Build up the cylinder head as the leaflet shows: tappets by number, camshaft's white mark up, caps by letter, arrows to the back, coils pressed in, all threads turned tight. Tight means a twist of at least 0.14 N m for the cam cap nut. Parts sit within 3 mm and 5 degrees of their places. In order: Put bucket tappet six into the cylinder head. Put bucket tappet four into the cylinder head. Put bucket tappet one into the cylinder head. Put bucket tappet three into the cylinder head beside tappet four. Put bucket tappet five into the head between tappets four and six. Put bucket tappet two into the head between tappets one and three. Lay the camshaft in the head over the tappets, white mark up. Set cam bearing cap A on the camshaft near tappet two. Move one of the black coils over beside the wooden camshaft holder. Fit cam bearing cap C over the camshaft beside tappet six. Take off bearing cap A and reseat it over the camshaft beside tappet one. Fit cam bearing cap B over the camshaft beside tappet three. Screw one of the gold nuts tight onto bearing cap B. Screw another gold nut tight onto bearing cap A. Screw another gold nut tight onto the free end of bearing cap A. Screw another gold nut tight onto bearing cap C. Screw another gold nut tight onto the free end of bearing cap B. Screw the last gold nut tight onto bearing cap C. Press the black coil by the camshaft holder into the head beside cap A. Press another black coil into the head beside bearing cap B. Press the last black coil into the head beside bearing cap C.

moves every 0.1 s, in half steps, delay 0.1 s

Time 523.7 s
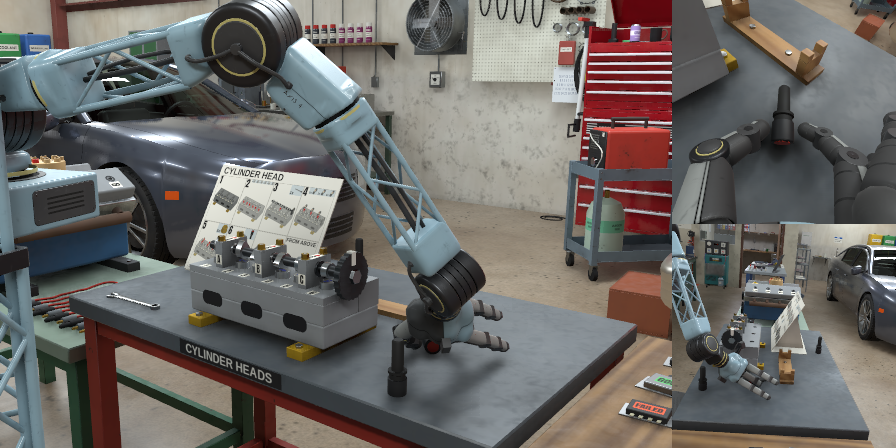C512 R546625568503564577600491504036t500469676i530625657m500529678r470624657e472490510

Rt500506500m500495500
Rt500506500m500495500
Rt500508497i500499501m500489496r500499501
Rt500522490i500494505m500465484r500494505
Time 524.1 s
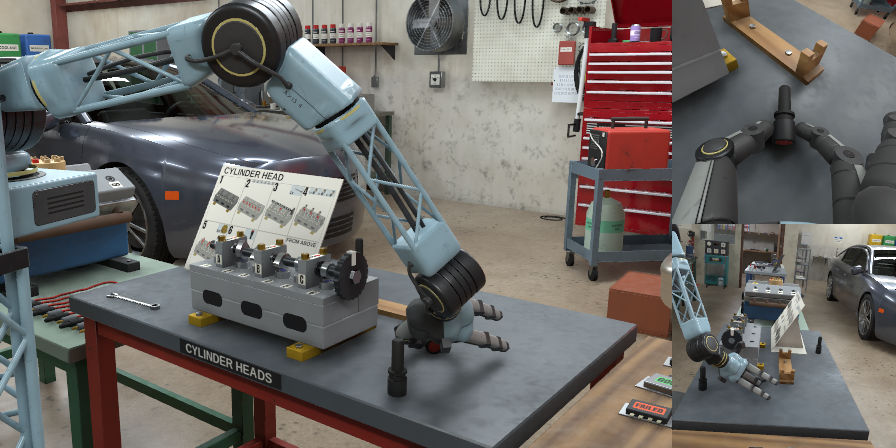C512 R546625568503564577600491504027t500474677i530625657m500525679r470624657e472490510

Rt500535481i500493506m500447467r500493506
R500498500t500539479i500492506m500443462r500492506
R500492500t500538479i500492506m500443461r500492506
R500486500i500492506r500492506
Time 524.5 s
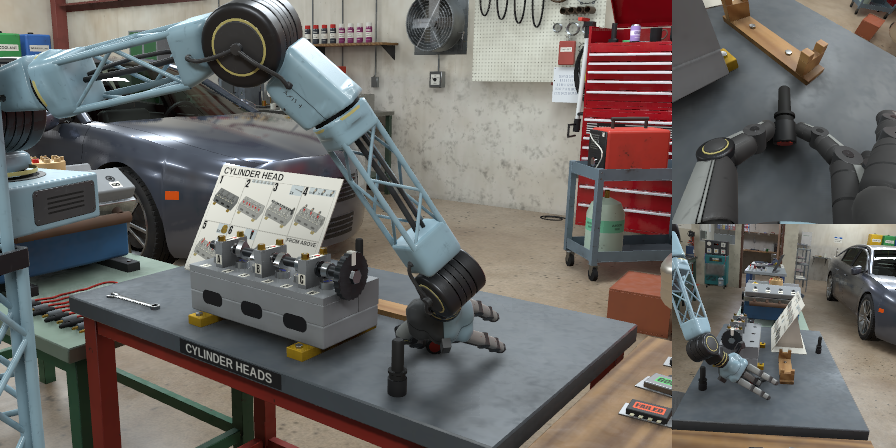C512 R546625568503564577600491504023t500477675i530618662m500523678r470618662e472490510

R500482500i500492505r500492505
R498470501i500492505r500492505
R498448501498500501500i500492505r500492505
R494420502i500492505r500492505
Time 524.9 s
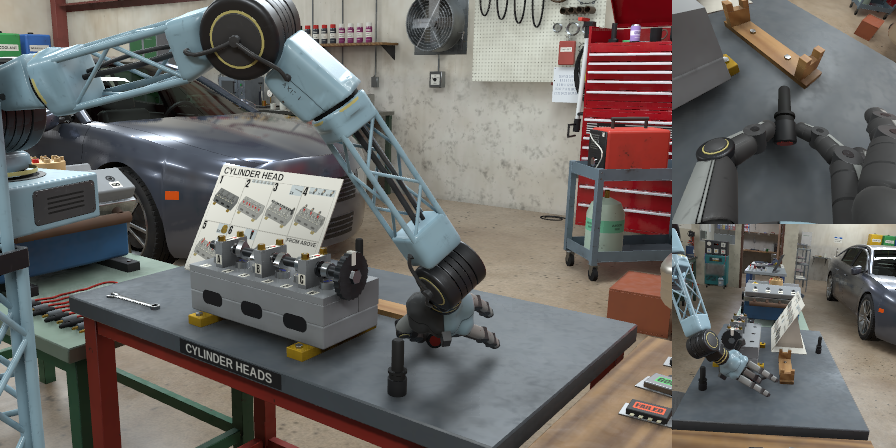C512 R546621568503564577600491504023t500477675i530608669m500523678r470608669e471487510

R490396508496500500500i500492505r500492505
R487382510494500500500i500492504r500493504
R486376512493500503500
R475382519489500505500e451394528
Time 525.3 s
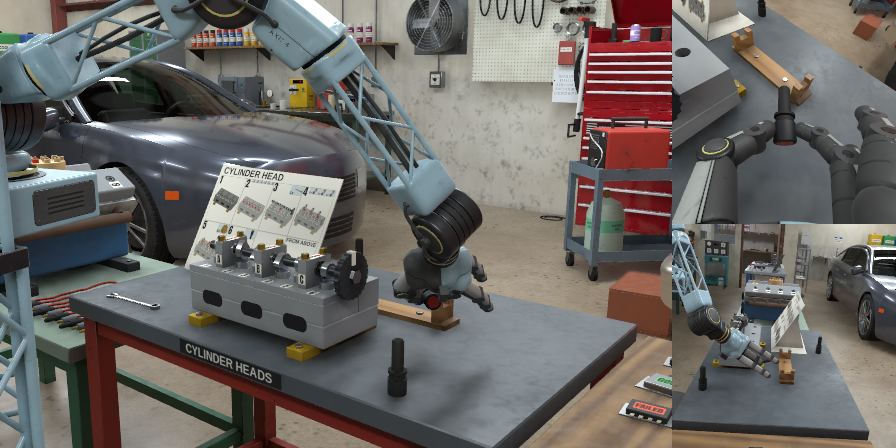C512 R545604569503566575600491503023t500477675i530600674m500523678r470600674e465468513

R461390531481500506500i500498501e438392517
R443406545472502505500e430392520
R426430558462502507500e430396541
R416456569456502509500e440408565
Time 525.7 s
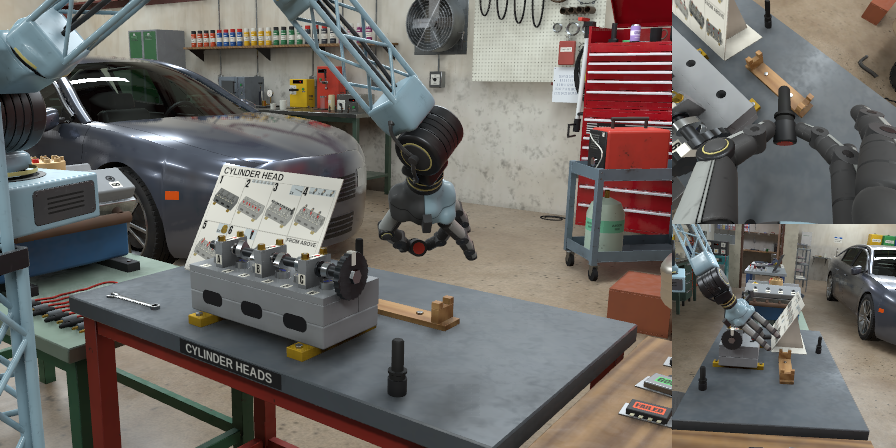C512 R538580573502574567600495503023t500477675i530596676m500523678r470597676e452444518

R415478571455504507500e449424583
R415492571455504507500e458438595
R417496568455504507500e464452599
R421498566457504507500e468462597
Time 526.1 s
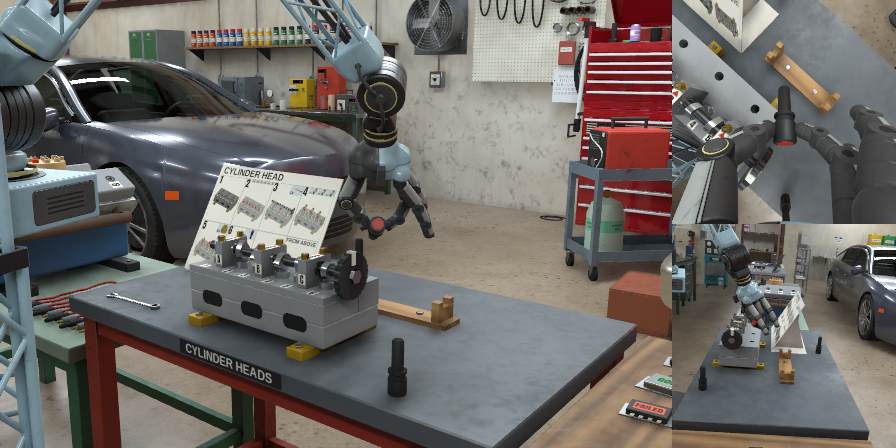C512 R518572589499593537600501500023t500477675i530595676m500523678r470597676e441427534

R422500564457504507500e474472595
R420498565457504505500e480482590
R421500566457504505500e486492583
R417502568457506505500e499506578
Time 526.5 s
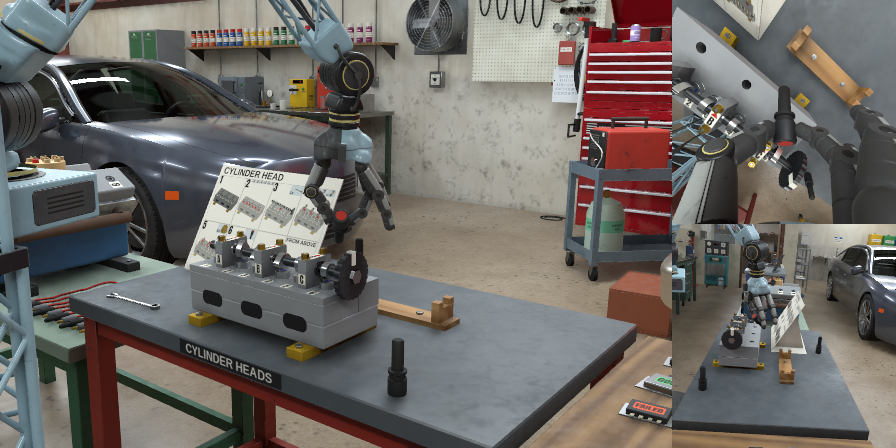C512 R501572602496600507600505495023t500477675i530595676m500523678r470597676e434420554

R416502569454506504500e514520572
R411502573450506503500e531536572
R407504579447506502500e548556576
R405504580447504502500e556574581
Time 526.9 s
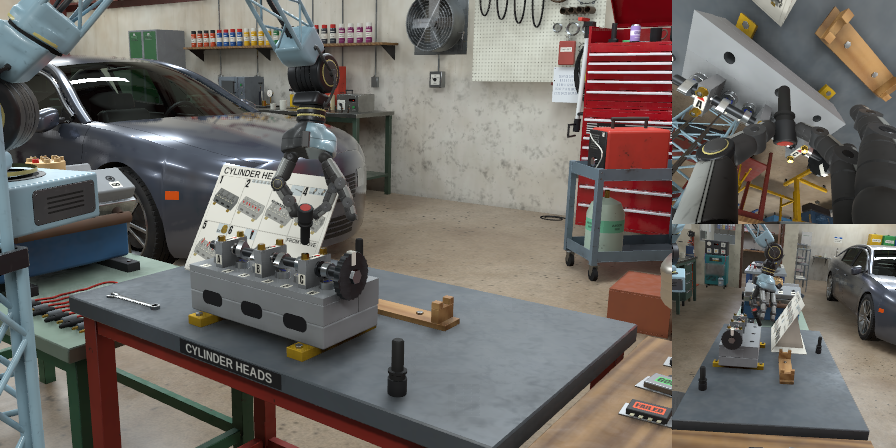C512 R483572616493596474599505489023t500477675i530595676m500523678r470597676e436423569

R408504576450504503500e559586586
R424504563460504501500e543576584
R443506547468504502500e521556578
R465508525482502503500e508536553
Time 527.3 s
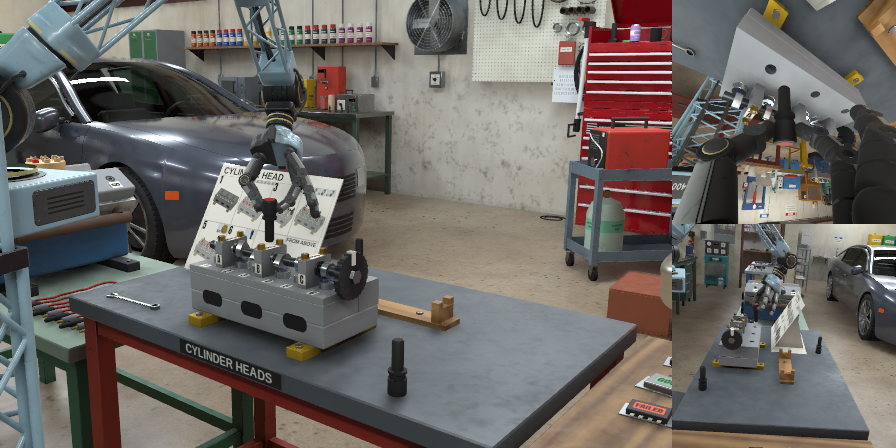C512 R464572630491582443599500485023t500477675i530595676m500523678r470597676e446438586

R487512510
R499512498498500501500
R500508500
R499504503
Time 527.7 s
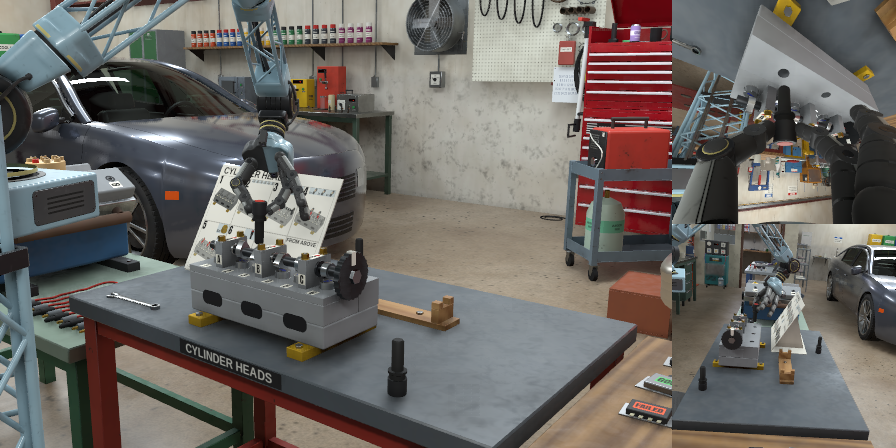C512 R460574633490577437599500484023t500477675i530595676m500523678r470597676e447443593

R500502500
hold
hold
hold
